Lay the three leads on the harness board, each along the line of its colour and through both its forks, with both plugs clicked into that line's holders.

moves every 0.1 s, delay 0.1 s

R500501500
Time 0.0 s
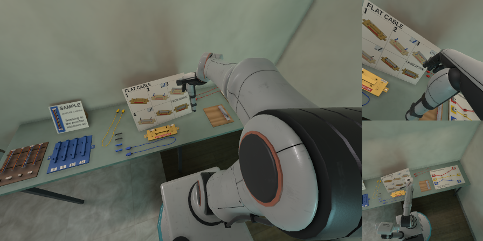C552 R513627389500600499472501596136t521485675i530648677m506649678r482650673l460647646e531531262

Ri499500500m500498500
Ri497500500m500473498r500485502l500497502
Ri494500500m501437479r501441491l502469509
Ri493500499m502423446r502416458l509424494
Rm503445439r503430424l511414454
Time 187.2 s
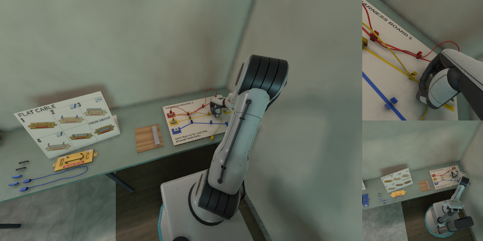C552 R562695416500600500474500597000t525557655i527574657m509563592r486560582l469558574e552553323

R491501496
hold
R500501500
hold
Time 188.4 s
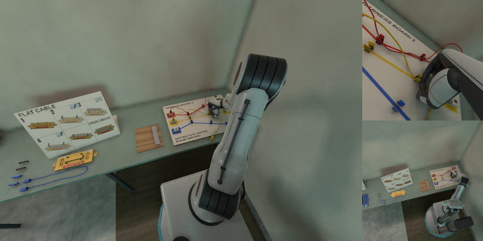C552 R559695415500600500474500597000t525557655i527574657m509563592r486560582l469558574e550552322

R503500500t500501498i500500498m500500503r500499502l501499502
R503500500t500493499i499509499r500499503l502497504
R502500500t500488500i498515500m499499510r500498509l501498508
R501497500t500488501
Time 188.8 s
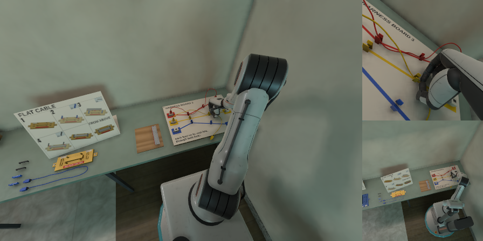C552 R560694415500600500474500597000t525551654i526582656m509562597r486558587l470556579e550552322

R500493500i499508500m500500507r500499507l500500505
R500486499t500497500m500500503l500500503
R500480499m500500503
R500481497
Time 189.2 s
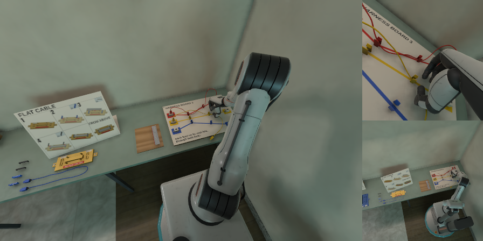C552 R561689415500600500474500597011t524543655i525590656m509562604r486557593l469555584e550550320

R501486495
R501493495
hold
hold
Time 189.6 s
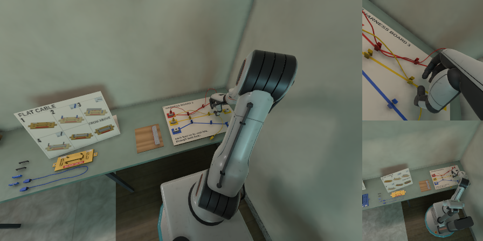C552 R561684413500600500474500597011t524543655i525590656m509561606r486557594l469555585e548547315

hold
R500501500
hold
hold
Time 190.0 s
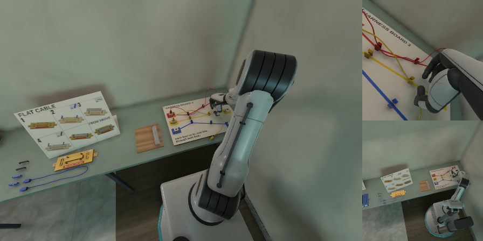C552 R561684413500600500474500597011t524543655i525590656m509561606r486557594l469555585e548547316

hold
hold
hold
hold
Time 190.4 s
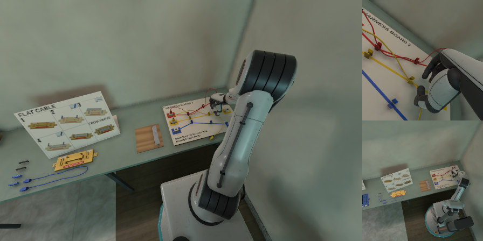C552 R561684413500600500474500597011t524543655i525590656m509561606r486557594l469555585e548547316

hold
hold
hold
hold
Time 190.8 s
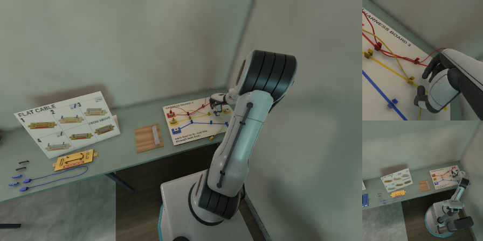C552 R561684413500600500474500597011t524543655i525590656m509561606r486557594l469555585e548547316

hold
hold
hold
hold
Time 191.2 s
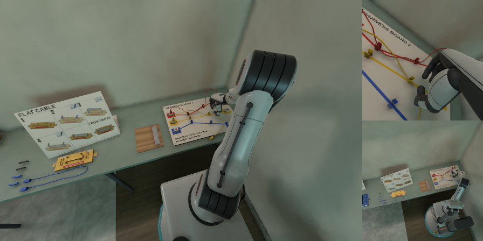C552 R561684413500600500474500597011t524543655i525590656m509561606r486557594l469555585e548547316

hold
hold
hold
hold
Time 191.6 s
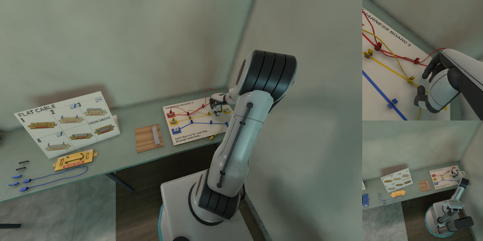C552 R561684413500600500474500597011t524543655i525590656m509561606r486557594l469555585e548547316

R482497501499500509500
R465494502497500517500
R459493502496499519500
R459494502495498519500
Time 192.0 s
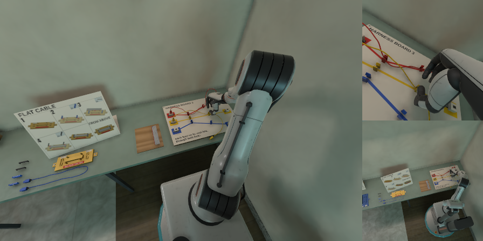C552 R551682414485599497474499597011t524543655i525590656m509561606r486557594l469555585e548547317

R458494502494498520500
R461495503494497518500
R476497502496498511500
R491499500
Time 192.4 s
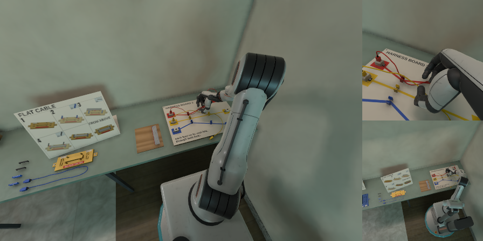C552 R532679415461591488471500596011t524543655i525590656m509561606r486557594l469555585e548551322

hold
hold
R498507499500500501500t500504500i500497500
R494514497500500502500t500502499i500498499m500500499
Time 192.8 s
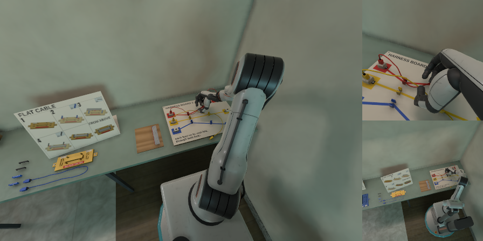C552 R531679415459590487471500596011t524543655i525590656m509561606r486557594l469555585e548551322

R492516497t500505498i500496498m500500497r500500498l501500498
R493514497501500500500t500499500i500499500m500501500r500499500l501500500
R495511498t500501500i500498500m500501500r500500499l501500499
R496509498t501503499i501496499m500500496r500501496l500501497
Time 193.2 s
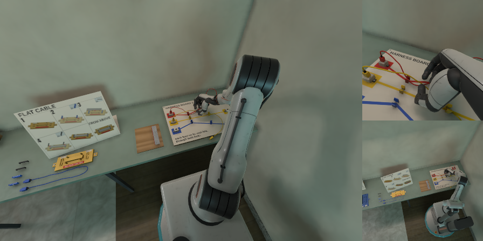C552 R528685414458590488471499596007t525546654i525587656m509562604r486557593l470555584e548554325

R498505499t500501501i500499501m500500501r500500501l500500501
R499502499t500501500i500499500m500500502r500500502l500500501
Rt499499501i499501501
Rr500500501l500500501
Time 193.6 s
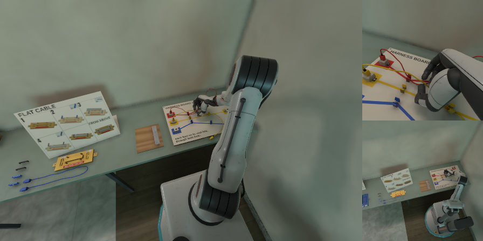C552 R527687413458590488471499596004t525548654i525586656m509562605r486557593l470556584e548554326

Rt500501500i500498500
Rt500505500i500495500
R500500500i501495500l501500500
Ri501495500
R500500499t500503500i501495500
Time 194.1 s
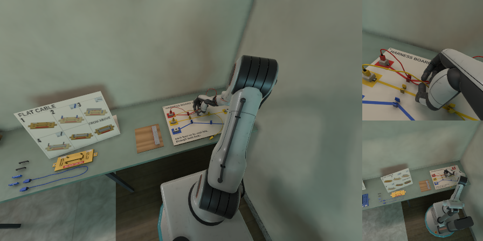C552 R527686413458590488471499596000t524552654i526582657m509562605r486557594l470556585e548554326

R500500499i500495500
Rt500503500i500495500
Rt500503500i500495500
Rt500504500i501495499
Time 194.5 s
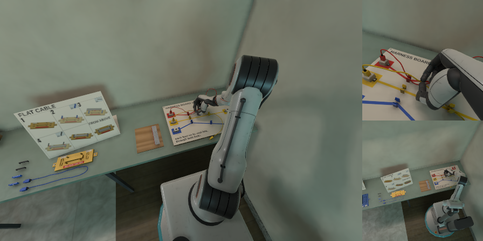C552 R527686413458590488471499596000t524555655i526576657m509562605r486557594l470556585e548554326

Rt500504500i501495499
R498501497501501497500t500505499i501495498
R496501493503502494500t500501499i500498499
R494500490506502489500t501504497i501495497m500500498r500500498l500500498
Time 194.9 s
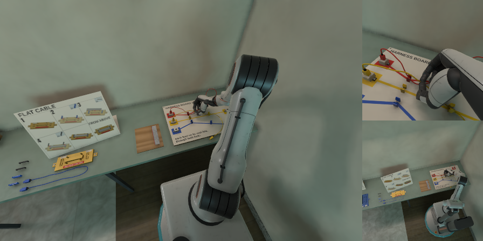C552 R527686413460591489472499596000t525557655i527575658m509562605r486557594l470556585e548553325

R493501488507502485500t501507496i502492495m500500495r500500496l501500496
R490502486506501480500t501509496i502491495r500500496
R490503485505500478500m500500495r500500496l501501496
R491503487503498481500m500500496r500500496l501501496
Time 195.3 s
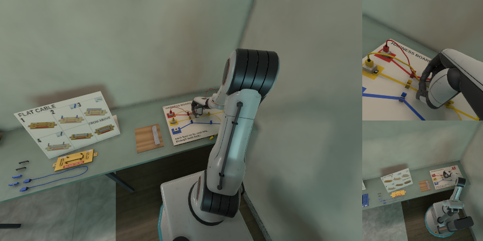C552 R525687408483599499473497596000t525557655i528574657m509562600r486557590l470556581e540546317

R494503490500498487500m500500496r500500496
R497502495500499493500m500500496r500501496l500501497
R499502498500499498500m500500496r500501496l500501497
Rm500500496r500501496l500501497
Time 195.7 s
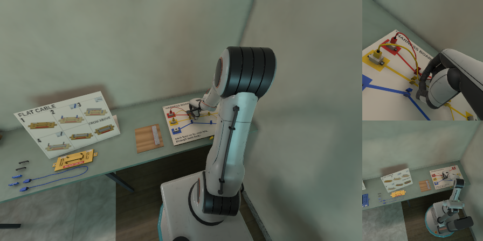C552 R524688405500600500471500596000t525557655i527574657m509562594r486558584l470557576e534542312

Rm500500496r499501496l500501497
Rm500501497
Rm500502498r499502498l500501498
R499501499501500499500m500502498l500501499
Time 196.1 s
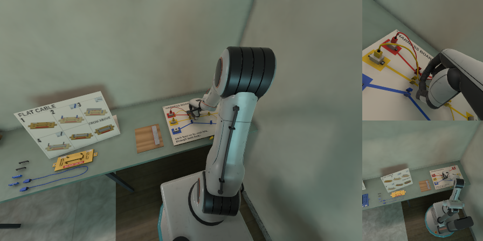C552 R524688405500600500471500596000t525557655i527574657m509563590r486558581l469558573e534543312

R499501499503500499500r500502499
R499501499504500499500r500502499
R500501499505501498500
R500501500505501497500
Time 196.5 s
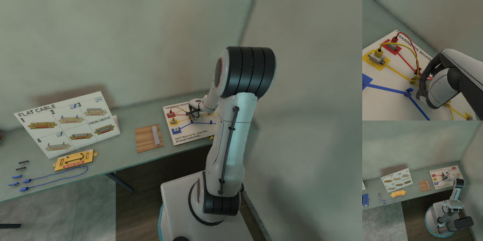C552 R524688405501600504471496596000t525557655i527574657m509564589r486561580l469559572e534542311

R500501499504500495500
R500501499504500494500
R500501499504501494500
R500501500503501494500
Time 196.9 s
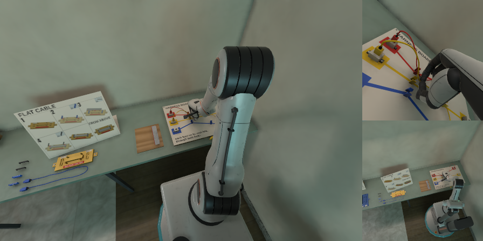C552 R524688405510599512472492596000t525557655i527574657m509564589r486561579l469559572e531542310

R499501500503500493500
R499501500502500492500
R499501499501500492500
R500501499500500491500
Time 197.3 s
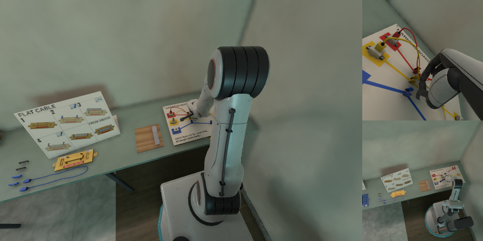C552 R525688405519597515471492595000t525557655i527574657m509564589r486561579l469559572e529541310

R500501499500501491500
R499501500499501492500
R500502500498500492500
R500502499498500493500
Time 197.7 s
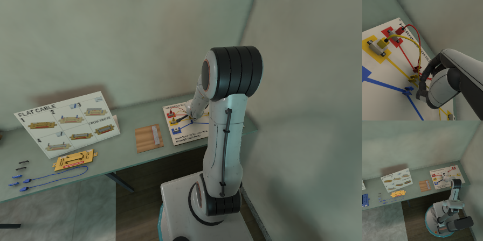C552 R525688405531594513471496596000t525557655i527574657m509564589r486561579l469559572e526541310

R500501499498501495500
R499500500499500497500
hold
hold
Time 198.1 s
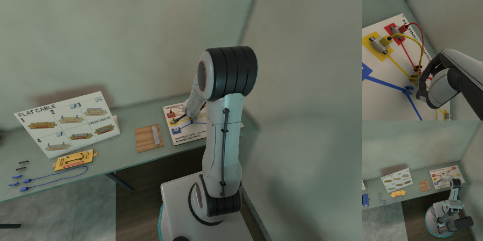C552 R525688405537592511471500596000t525557655i527574657m509564589r486561579l469559572e524542310

hold
hold
R501501499
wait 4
R501503499500501500500
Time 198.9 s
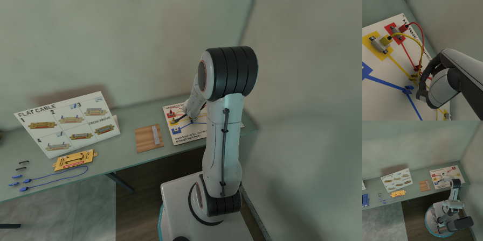C552 R525688405537592511471500596000t525557655i527574657m509564589r486561579l469559572e524542310

R501505498
R500507498
R500508499
R500509499
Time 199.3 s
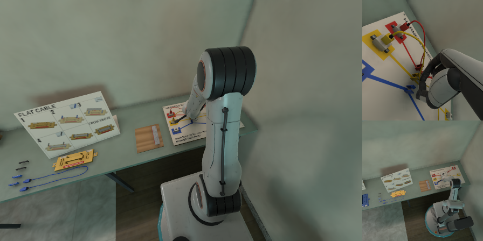C552 R526690404537592511472500596000t525557655i527574657m509564589r486561579l469559572e524542311

R499509499
R499508500
R499506501
R499505500
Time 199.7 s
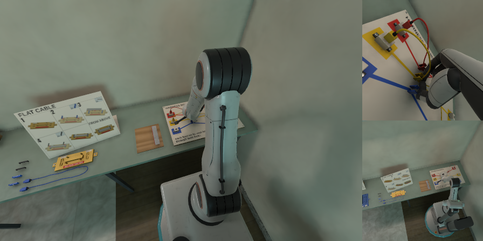C552 R525693405537592511472500596000t525557655i527574657m509564589r486561579l469559572e524544314

R499504499
R499503499
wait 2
R500501499
R501498499
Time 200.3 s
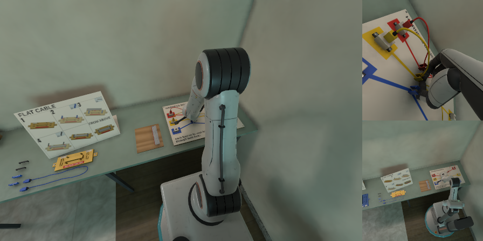C552 R525693405537592511472500596000t525557655i527574657m509564589r486561579l469559572e524544315

R501495499501500500500
R502493500502500500500
R501492500502500501500t500506497i500493496
R500492499502500503500t500504498i500495497
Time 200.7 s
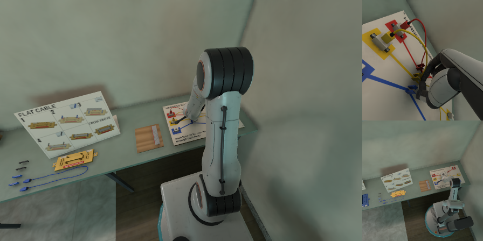C552 R526691405537592513472498596000t525557655i527574657m509564589r486561579l469559572e524543313

R500492499502500506500t500503499i500496498m500499502r500500501l501500501
R499493499502500509500l501499501
R496495498501499510500m500499503r500499502l501499502
R494499497500499510500t500504498
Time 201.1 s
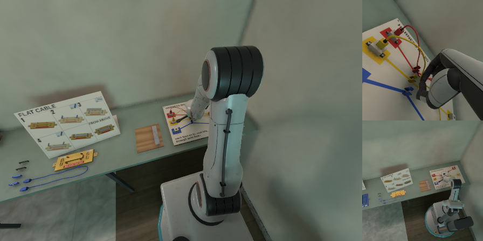C552 R524687405525596516472492596000t524557655i526574657m509563591r486560581l469559573e527541309

R493500498499499510500
R492501498497499510500i501495497r499501499
R492501498496499509500
R492502497496499508500i501496497
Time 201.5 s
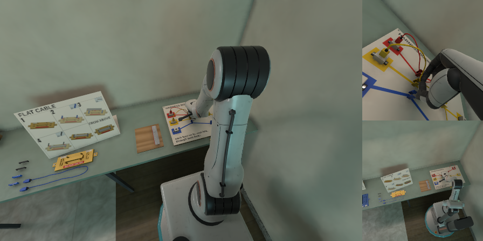C552 R520687404511599512472491596000t524557655i526574657m509563592r485560581l469558574e529541309

R492503497496499507500
R492503497495499506500i501496498r500500501
R492502497495499505500
R492502498495499503500m500500501
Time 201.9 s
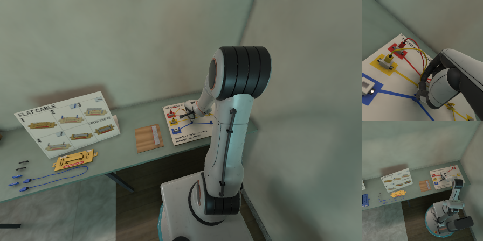C552 R517688402503600506471495596000t524557655i527575657m509563592r485560582l469559574e530541309

R493503498495499502500
R495503498496499502500
R497502498
hold
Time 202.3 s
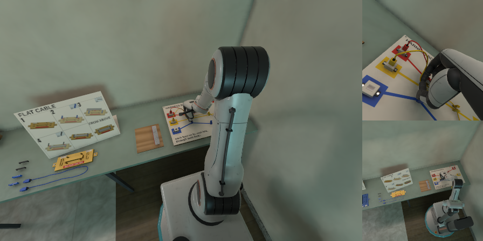C552 R514689401500600500470500595000t525557655i527574657m509563592r485560582l469559575e530542310

hold
hold
hold
R500503500
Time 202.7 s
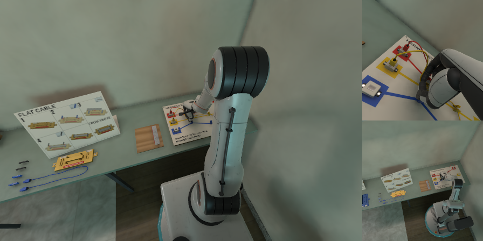C552 R514689401500600500470500595000t525557655i527574657m509563592r485560582l469559575e530542310

R499506500500501500500
R498508500
R498508499
R499508499
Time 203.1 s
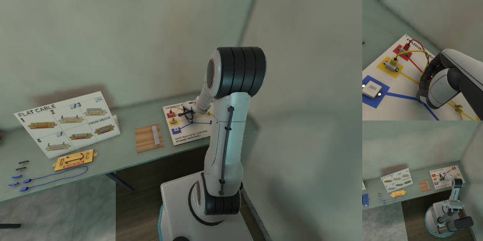C552 R513691401500600500471500596000t525557655i527574657m509563592r485560582l469559575e529543313

R500508499
R500507500
R500505500
R499504499
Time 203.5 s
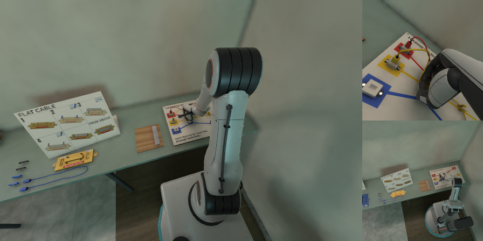C552 R513694401500600500471500596000t525557655i527574657m509563592r485560582l469559575e529544314

R499503499
hold
hold
hold
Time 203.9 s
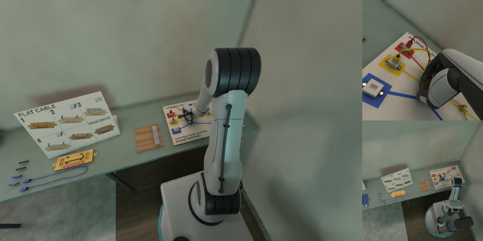C552 R513695401500600500471500596000t525557655i527574657m509563592r485560582l469559575e529544315

Rt500503499r500499500
Rt500498499i500501499m500500503r500499502l501499502
Rt500490500i499511499m500499507r500499503l500500504
Rt500485500i498517499m500499506r500498510l500498505
Rt500486500i498516500m500497507
Rt500492500i499508500m500498505l500499503
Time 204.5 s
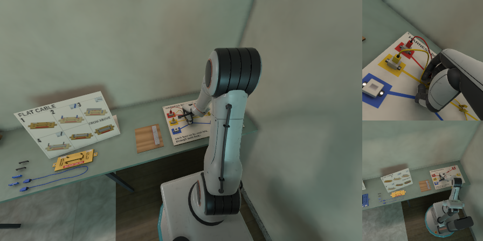C552 R513695401500600500471500596011t524543655i525590656m509561600r486557591l469556580e529544315

Ri499504500m499501506r500500503l501500502
Rl501500502
Rl501500502
Rl500500502
